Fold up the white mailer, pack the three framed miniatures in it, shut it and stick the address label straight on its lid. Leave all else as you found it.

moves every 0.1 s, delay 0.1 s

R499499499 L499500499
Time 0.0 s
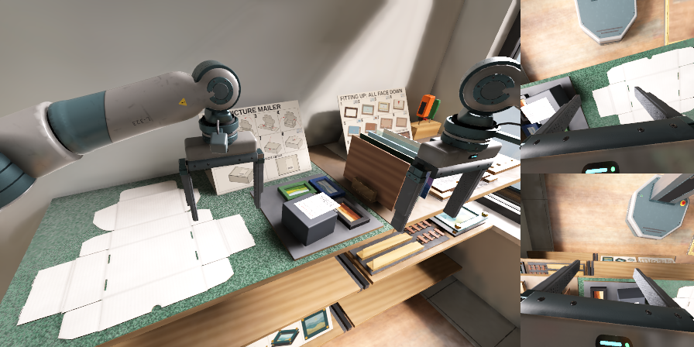C532 R586587341500600500404500471128e649518284 L483589351500600500404500471128e408540314

R499496499 L499497499
R499490499e499490501 L499490499e501491500
R500481498e499482501 L500481498e501483500
R500475498e500475501 L500474498e501476501
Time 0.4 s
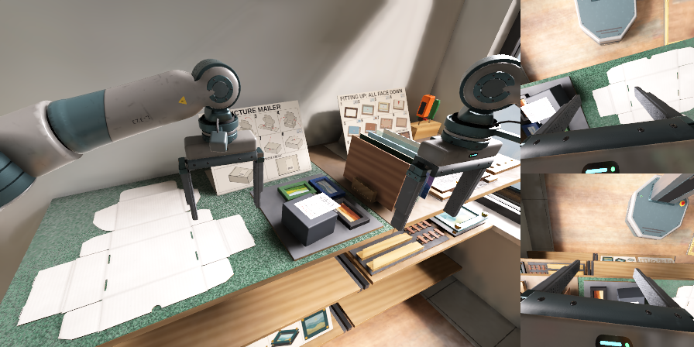C532 R586586341500600500404500471128e649517284 L483589351500600500404500471128e408539314

R500475498e500475502 L500475498e501476501
R499482499e500481502 L499482498e501482501
L499491499
hold
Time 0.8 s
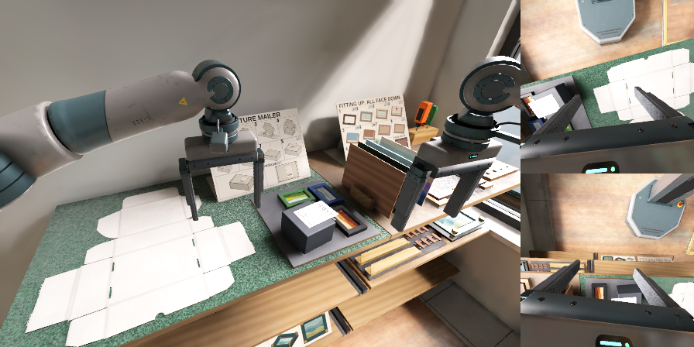C532 R586587341500600500404500471128e649518284 L483589351500600500404500471128e408540314

hold
hold
hold
R500499498 B503504505
B512514516
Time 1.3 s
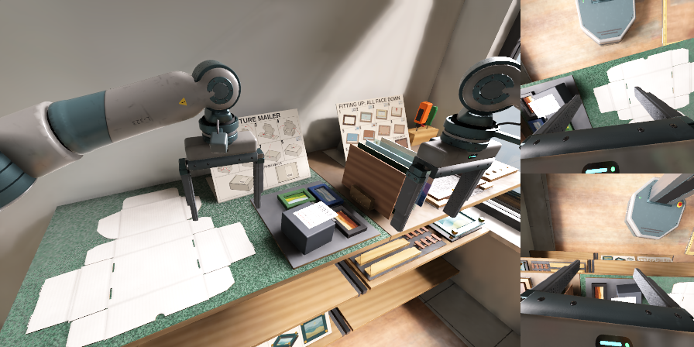C532 R586587341500600500404500471128e649518284 L483589351500600500404500471128e408540314

B521527529
B527534536
B526533536
B520524526
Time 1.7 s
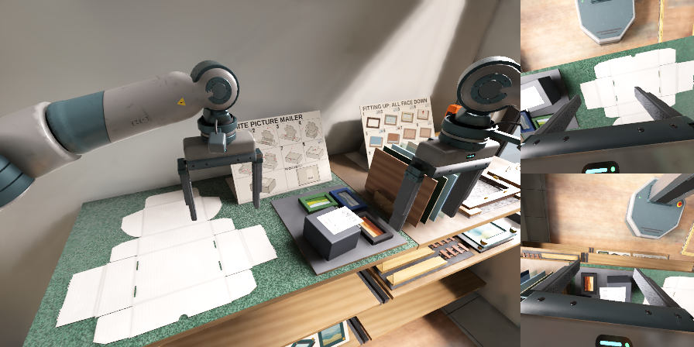C532 R585587341499600500404499471128e647517285 L481590351499600500404499471128e406540314

B509511512
hold
hold
hold
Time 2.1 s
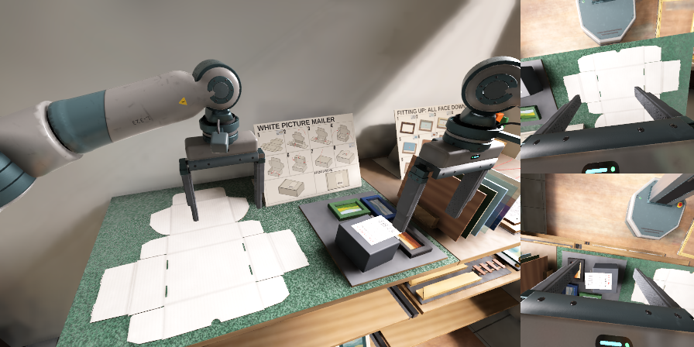C532 R587587340500600500404500471128e651518283 L483589350500600500404500471128e409539314

hold
hold
hold
hold
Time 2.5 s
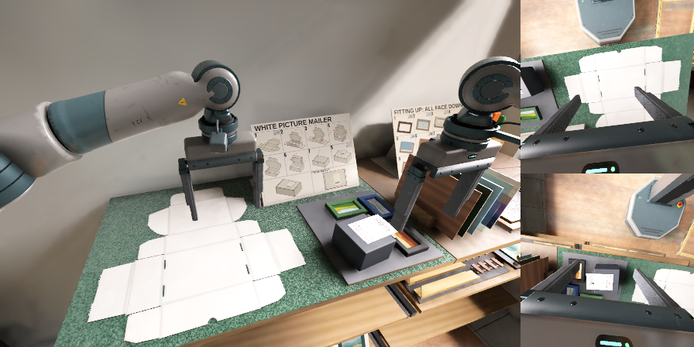C532 R586587341500600500404500471128e649517284 L482590351500600500404500471128e408540314

hold
hold
hold
hold
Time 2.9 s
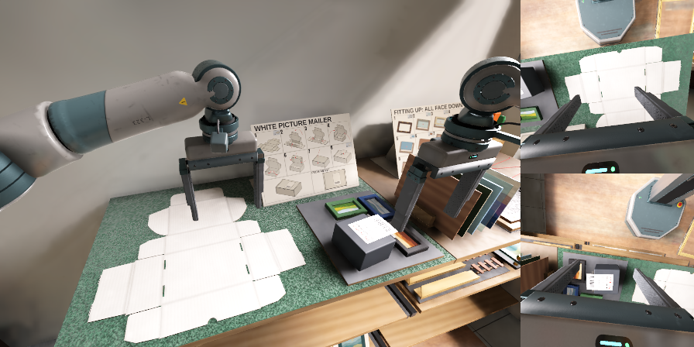C532 R586587341500600500404500471128e649518284 L483589351500600500404500471128e408540314

hold
hold
hold
L501500498500500499500
L504501497499499498500
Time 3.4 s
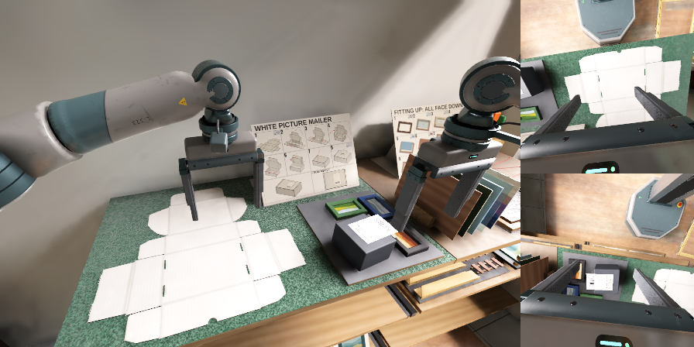C532 R586587341500600500404500471128e649518284 L483589351500600500404500471128e408540314

L508502495498499496500e500501500
L512503493497498494500e500500500
L515503491497497492500e497501499
L519503488496496489500e495503499
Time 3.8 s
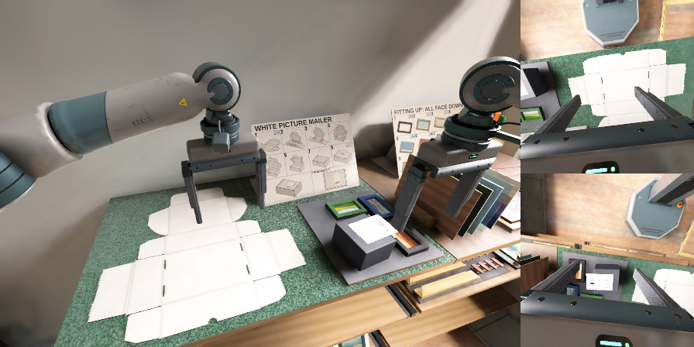C532 R586587341500600500404500471128e649518284 L485590350504600498405503470128e408540314

L523503486495495487500e494506499
L528502485493494485500e495504499
L532500483491493484500e495506499
L535498482490492482500e495505499
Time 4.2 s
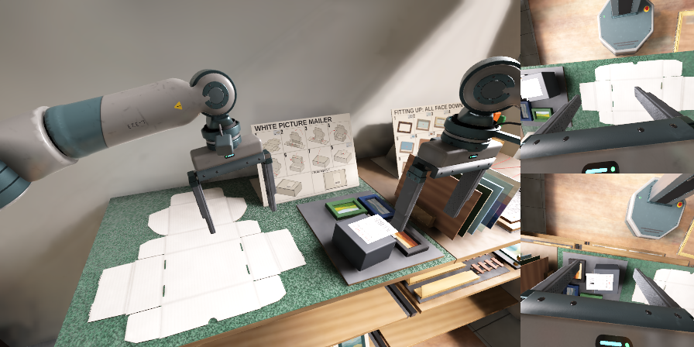C532 R586587341500600500404500471128e649518284 L493591346518598492408514464128e406541314

L538495481489490481500e494507499
L540492480487489479500e492506498
L541487480485487478500e492507498
L542482482483485476500e490506497
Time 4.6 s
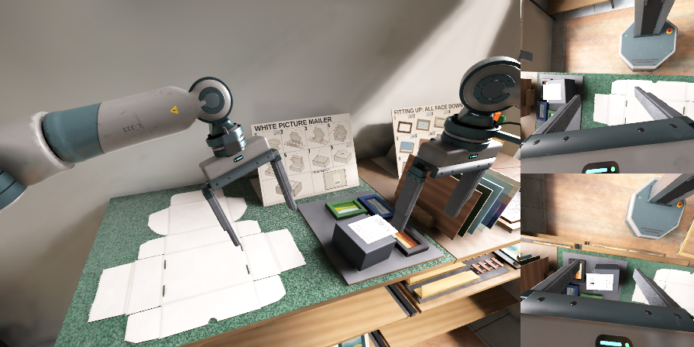C532 R586587341500600500404500471128e649518284 L506590340539591483417527452128e405542313

L543477484481483476500e489510497
L543472488479481475500e489510497
L542467492477479475500e489511497
L539462498475477474500e488509496
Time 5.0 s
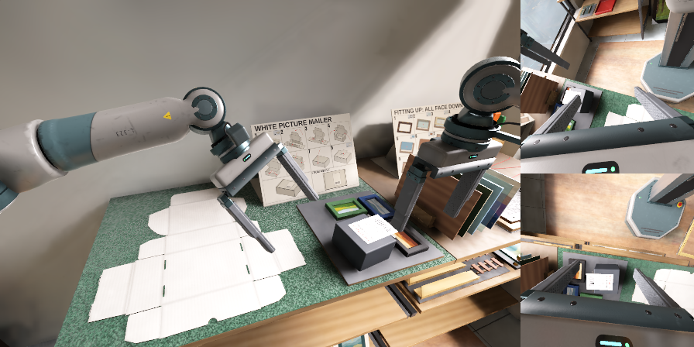C532 R586587341500600500404500471128e649518284 L520583335564573476436534431128e402544312

L534459505473475474500e488510496
L529457514470473475500e488512496
L523456523468471475500e488512496
L517458532466469475500e486513495
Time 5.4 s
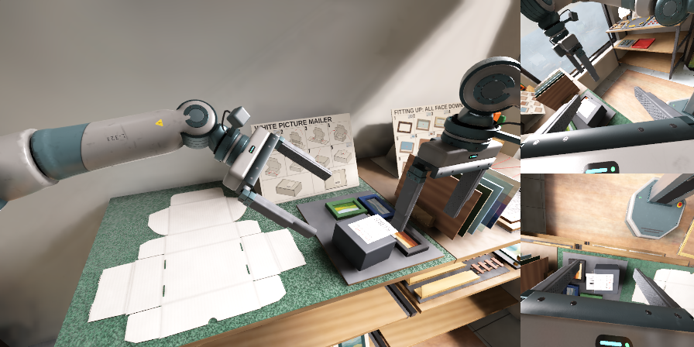C532 R586587341500600500404500471128e649518284 L531570338587545480467523409128e398546311

L509462541465468476500e487512495
L502467549464467476500e487515495
L494474555463467477500e488514495
L486479559461467477500
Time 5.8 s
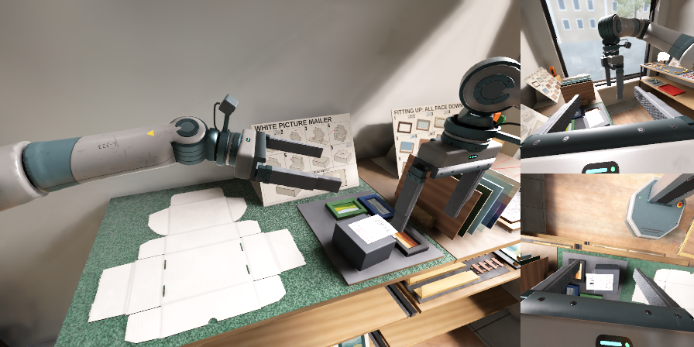C532 R586587341500600500404500471128e649518284 L534558351599516501503489401128e394549309

L478484563459466478500
L469492565457465479500
L462503565455464480500
L454514562454464480500e491505495
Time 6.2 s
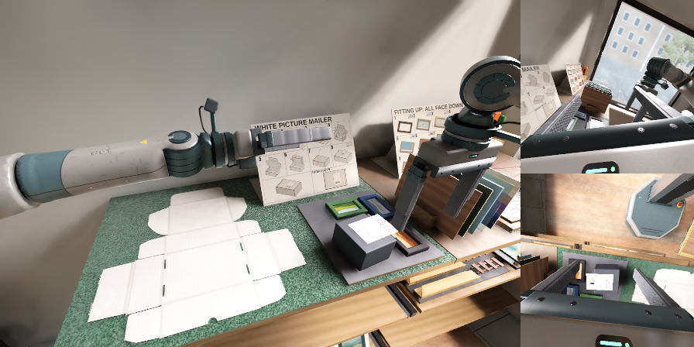C532 R586587341500600500404500471128e649518284 L528553371594501535529443423128e390552308

L448520558451464479500e491504495
L444519552449465477500
L444512543448466475500
L446506533449467473500e495478495
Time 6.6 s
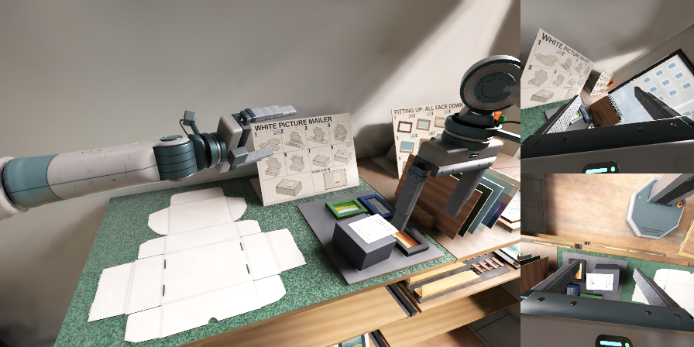C532 R586587341500600500404500471128e649518284 L512558390575509566530407479128e387552306

L448504523451467472500e497472495
L450505514453467471500e498472495
L453508504455467472500e498471494
L456511495456467474500e500473495
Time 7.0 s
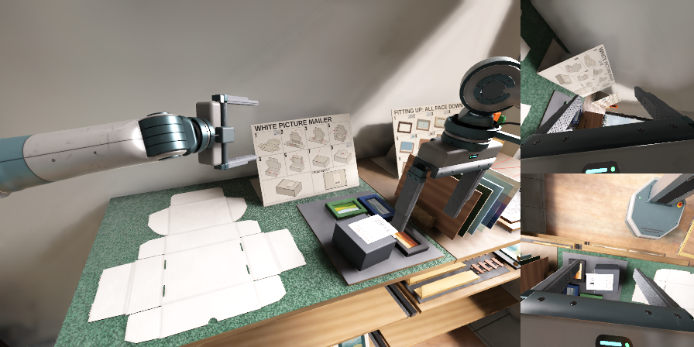C532 R586587341500600500404500471128e649518284 L495561399554530579496407537128e385545304

L457514487458467476500e499475494
L453519483458466478500e497478493
L439528482459462479500e492484491
L421539484459457481500
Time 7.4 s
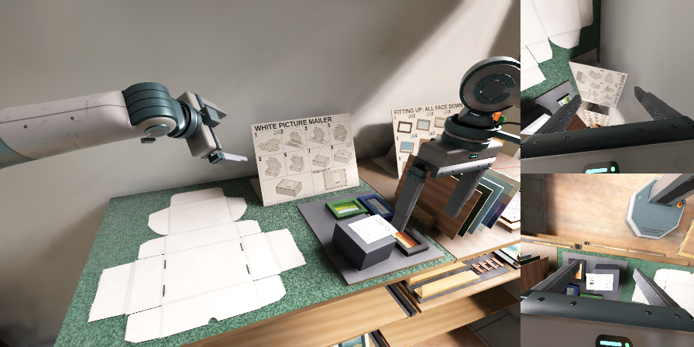C532 R586587341500600500404500471128e649518284 L481566396537555575455440566128e384538302

L409546483461454484500
L406548478463454487500
L410545472465455490500
L418540466467458492500
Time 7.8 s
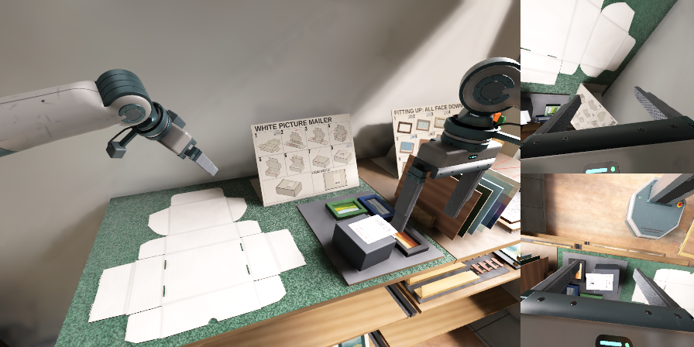C532 R586587341500600500404500471128e650518284 L454580390515579559417478551128e378537298

L428534462470461493500
L437529460473464494500
L445524460475468495500
L452519461477471496500
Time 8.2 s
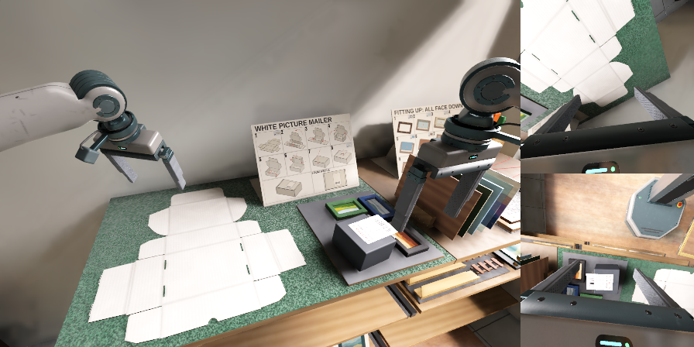C532 R586587341500600500404500471128e650518284 L433590380504593537402496519128e373539294

L460515463480475497500
L467511466482478498500
L472508470485482499500
L478505475487485499500
